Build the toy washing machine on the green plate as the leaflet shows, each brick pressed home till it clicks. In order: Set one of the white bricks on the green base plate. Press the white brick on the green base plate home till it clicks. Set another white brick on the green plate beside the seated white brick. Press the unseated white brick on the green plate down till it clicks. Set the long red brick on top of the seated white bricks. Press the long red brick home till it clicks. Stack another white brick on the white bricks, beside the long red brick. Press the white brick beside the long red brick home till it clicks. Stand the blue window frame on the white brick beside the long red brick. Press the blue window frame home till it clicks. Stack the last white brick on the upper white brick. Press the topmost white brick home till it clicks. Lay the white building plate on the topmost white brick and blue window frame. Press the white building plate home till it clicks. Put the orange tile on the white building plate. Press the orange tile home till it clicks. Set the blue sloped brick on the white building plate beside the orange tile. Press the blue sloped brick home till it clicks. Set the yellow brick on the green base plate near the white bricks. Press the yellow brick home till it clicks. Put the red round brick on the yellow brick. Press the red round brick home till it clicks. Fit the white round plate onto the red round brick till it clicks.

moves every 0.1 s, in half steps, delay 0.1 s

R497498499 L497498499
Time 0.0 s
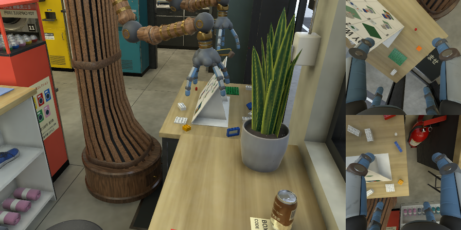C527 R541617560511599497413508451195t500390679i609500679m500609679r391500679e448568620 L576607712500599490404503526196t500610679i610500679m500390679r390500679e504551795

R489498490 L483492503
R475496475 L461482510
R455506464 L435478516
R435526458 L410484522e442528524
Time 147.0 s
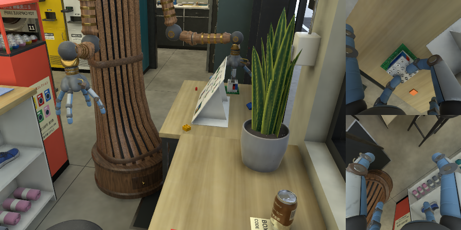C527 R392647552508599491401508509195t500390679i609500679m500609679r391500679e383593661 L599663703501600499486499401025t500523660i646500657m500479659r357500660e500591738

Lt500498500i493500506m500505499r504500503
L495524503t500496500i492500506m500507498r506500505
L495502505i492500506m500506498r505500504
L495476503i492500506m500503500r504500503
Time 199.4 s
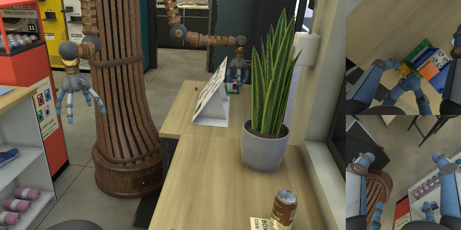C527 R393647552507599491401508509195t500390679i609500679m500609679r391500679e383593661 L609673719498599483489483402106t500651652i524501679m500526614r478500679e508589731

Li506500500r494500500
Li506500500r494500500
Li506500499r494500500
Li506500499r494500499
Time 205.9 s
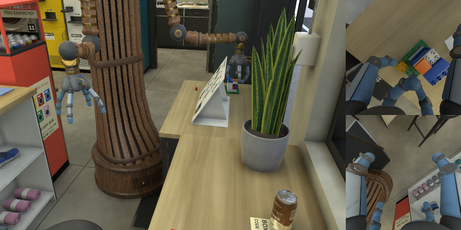C527 R393646552507599491401508509195t500390679i609500679m500609679r391500679e383593661 L609667719498599483489483402105t500651653i535500679m500526614r465500679e507589730

L484454509500502490500
L464448518500504480500
L445452525501506474500
L434466531501508472500
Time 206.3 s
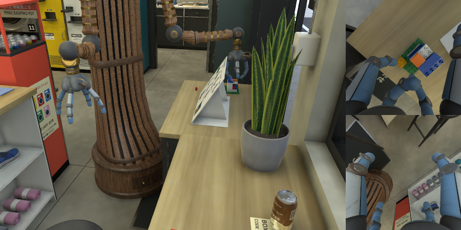C527 R393647552507599491401508509195t500390679i609500679m500609679r391500679e383593661 L606659721506598483486484402105t500651653i535500679m500526614r465500679e497591734

L429482532501508472500
L428494530501506472500
L425498523502506476500e378484567
L418500516502506480500e386474567
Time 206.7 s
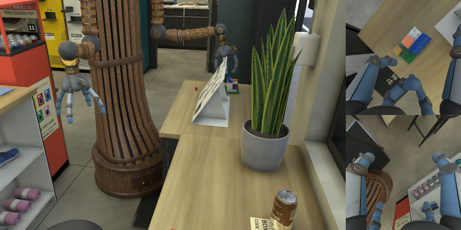C527 R392647552507599491401508509195t500390679i609500679m500609679r391500679e383593661 L592654728526595484478490403105t500651653i535500679m500526614r465500679e470592751

L410502504502508486500e400466582
L402500491503510494500e419460587
L405498477503508507500e448470562
L411500464503508519500
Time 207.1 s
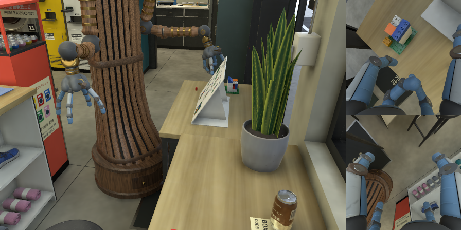C527 R392647552507599491401508509195t500390679i609500679m500609679r391500679e383593661 L572654728535593485472495404105t500651653i535500679m500526614r465500679e448585768

L419502455505510527500
L424502448508510532500
L429506444510508534500
L434510449512508533500
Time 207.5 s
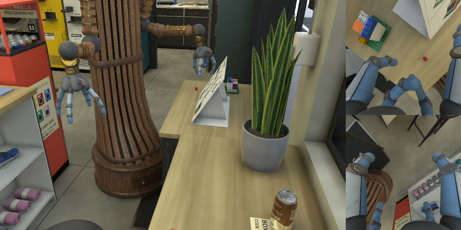C527 R393647552507599491401508509195t500390679i609500679m500609679r391500679e383593661 L553654719518598488466494406105t500651653i535500679m500526614r465500679e446584771

L448518460510506524500
L464524473507504516500
L480518486
hold
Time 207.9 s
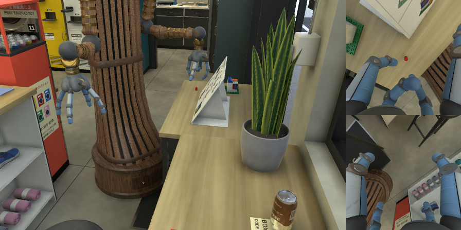C527 R393647552507599491401508509195t500390679i609500679m500609679r391500679e383593661 L541658710500600495463495407105t500651653i535500679m500526614r465500679e452586767

L500500502500500502500
hold
hold
L498518498
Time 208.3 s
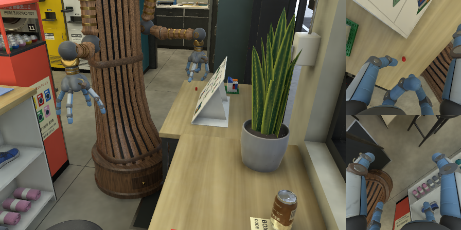C527 R392647552507599491401508509195t500390679i609500679m500609679r391500679e383593661 L540659709499600495463495407105t500651653i535500679m500526614r465500679e452587767

L499542494498500502500
L499552494e510502500
L499550496
L498540498
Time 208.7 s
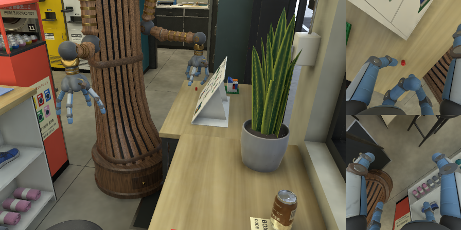C527 R392647552507599491401508509195t500390679i609500679m500609679r391500679e383593661 L539667708497600495463494407105t500651653i535500679m500526614r465500679e453587766

L498530500
L500522502
L500516502500500500500
L500508502
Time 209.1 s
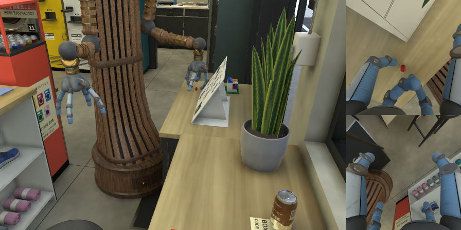C527 R393647552507599491401508509195t500390679i609500679m500609679r391500679e383593661 L539674707497600495463494407105t500651653i535500679m500526614r465500679e454587766

hold
hold
Li496500500r505500500
Li494500501r506500501
Li494500501r506500501
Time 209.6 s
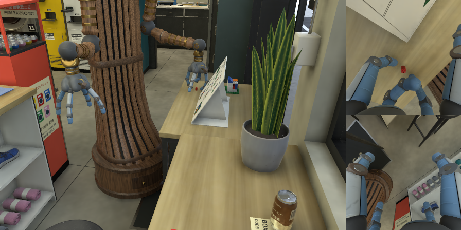C527 R393647552507599491401508509195t500390679i609500679m500609679r391500679e383593661 L539676707497600495463494407105t500651653i535500679m500526614r466500679e454587765

Li494500500r506500500
Li494500500r506500500
Li494500500r506500500
Li494500500r506500500
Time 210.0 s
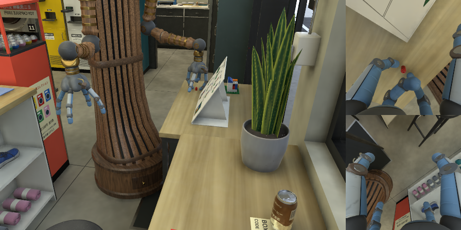C527 R393647552507599491401508509195t500390679i609500679m500609679r391500679e383593661 L539676707497600495463494407105t500651653i527500680m500526614r473500680e454587765

Li494500500r506500500
Li494500500r506500500
Li493500499r507500499
Li494500499
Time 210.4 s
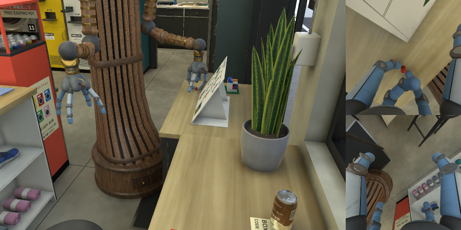C527 R393647552507599491401508509195t500390679i609500679m500609679r391500679e383593661 L539676707497600495463494407105t500651653i521500680m500526614r480500680e454587765

hold
Li497500499r502500499
Li496500498r504500498
Li494501497r505500498
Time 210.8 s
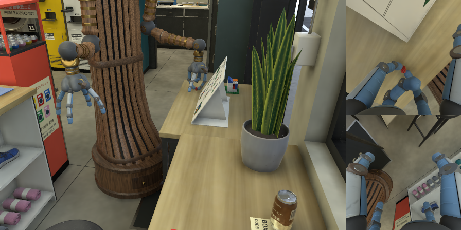C527 R393647552507599491401508509195t500390679i609500679m500609679r391500679e383593661 L539676707497600495463494407105t500651653i516500680m500526614r484500680e454587765

L500500502i493501496r507500497
Li492501495r508500497
Li492500495r508500496
Li492499495r509500495
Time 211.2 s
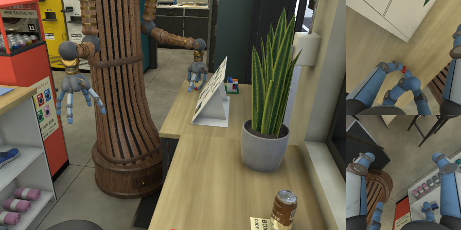C527 R393647552507599491401508509195t500390679i609500679m500609679r391500679e383593661 L539676707497600495463494407105t500651653i515501679m500526614r484500680e454587765

hold
L500490502
L500470502
L505446505
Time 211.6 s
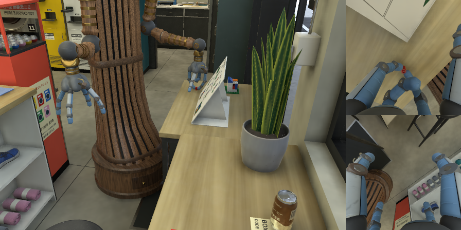C527 R393647552507599491401508509195t500390679i609500679m500609679r391500679e383593661 L539675707497600495463494407105t500651653i516500678m500526614r485500679e454587765

L518424513
L537426529
L561446546
L577470557502500502500
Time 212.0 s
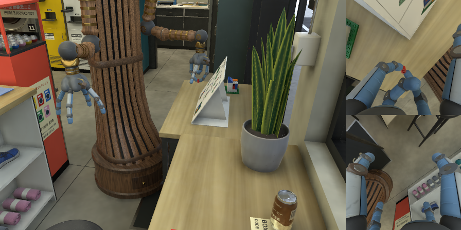C527 R392647552507599491401508509195t500390679i609500679m500609679r391500679e383593661 L544660711498600495463494407105t500651653i516500678m500526614r485500679e454588765

L586488562
L588498563
L589500561502500500500
L593500549
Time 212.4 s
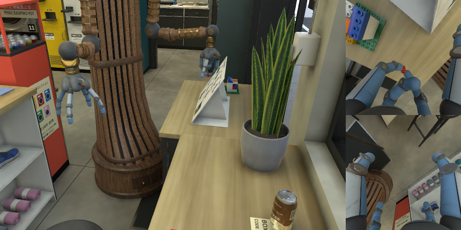C527 R393647552507599491401508509195t500390679i609500679m500609679r391500679e383593661 L562657723496600495463494407105t500651653i516500678m500526614r485500679e465591757

L598498530502500500500
L603498506
L603498482
L599504469
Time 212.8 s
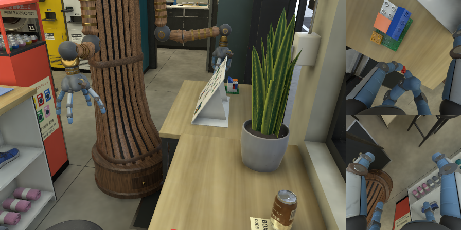C527 R393647552507599491401508509195t500390679i609500679m500609679r391500679e383593661 L584657730495600495463493408105t500651653i516500678m500526614r485500679e484593743

L594512464502500498500
L575522469
L549532476
L526534489
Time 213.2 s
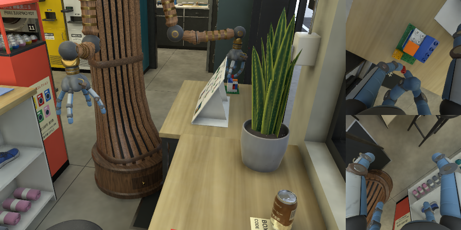C527 R393647552507599491401508509195t500390679i609500679m500609679r391500679e383593661 L604660723494600495463493407105t500651653i516500678m500526614r485500679e504590729

L511528496
L500518498
L498508498
hold
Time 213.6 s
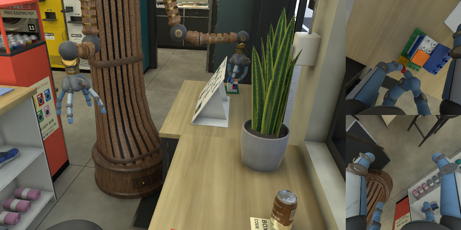C527 R393646552507599491401508509195t500390679i609500679m500609679r391500679e383593661 L608666722495600496463494407105t500651653i516500678m500526614r485500679e507589727

hold
hold
L498502502502500502500
L496504501501500504500
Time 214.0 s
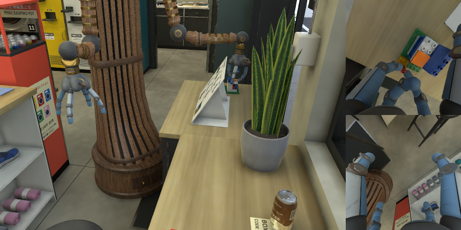C527 R393647552507599491401508509195t500390679i609500679m500609679r391500679e383593661 L608667721495600496463494407105t500651653i516500678m500526614r485500679e507589727

L498504502501500504500
L498502502500500502500
hold
L498500502
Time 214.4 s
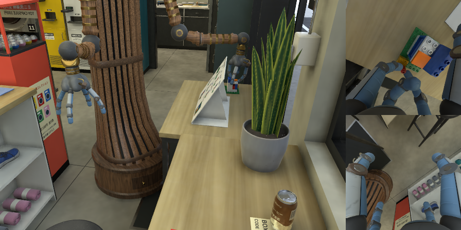C527 R393647552507599491401508509195t500390679i609500679m500609679r391500679e383593661 L607668722493600496463494407105t500651653i516500678m500526614r485500679e509588726

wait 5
L496498499
hold
hold
hold
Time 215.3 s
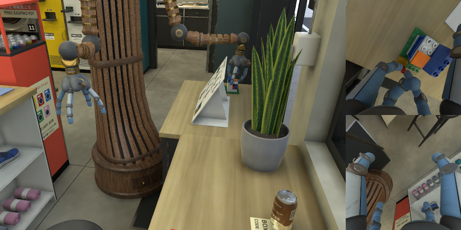C527 R393647552507599491401508509195t500390679i609500679m500609679r391500679e383593661 L607668721493600496463494407105t500651653i516500678m500526614r485500679e508588726

L500498502
hold
L498500502
L498502502
L498502502
hold
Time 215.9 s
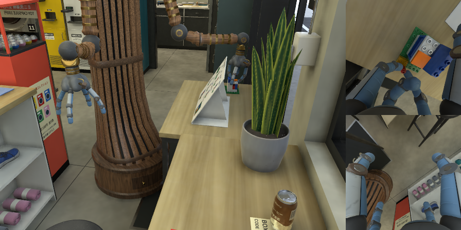C527 R393647552507599491401508509195t500390679i609500679m500609679r391500679e383593661 L607668722493600496463494407105t500651653i516500678m500526614r485500679e509588726

L498500502
hold
hold
L500502502
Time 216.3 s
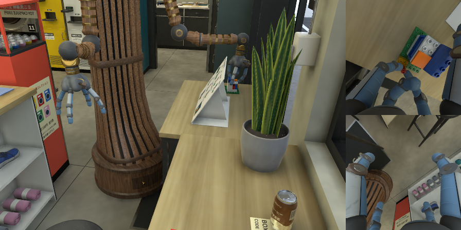C527 R393647552507599491401508509195t500390679i609500679m500609679r391500679e383593661 L607669722493600496463494407105t500651653i515500678m500526614r485500679e509588726

L500504500
L498504500
L498504502
L498502502
